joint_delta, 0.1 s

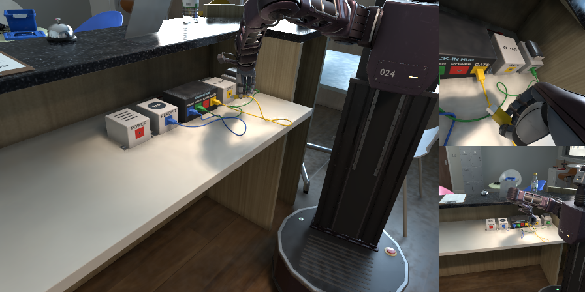R joints 109 20 114 132 -95 -28 15, 110 -454 851, 12 10 -99, -91 -39 -15, 8, tips 14 27 104, 17 51 105, 3 45 105, -10 43 103, -23 43 91. Torso joints 602. Base. Camera 1076 -46 1257, -77 -38 -51, -47 88 4

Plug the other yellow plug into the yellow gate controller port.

R500500500500499500502492t502520492i499488496m501495497r500499500l500500500 B449498528
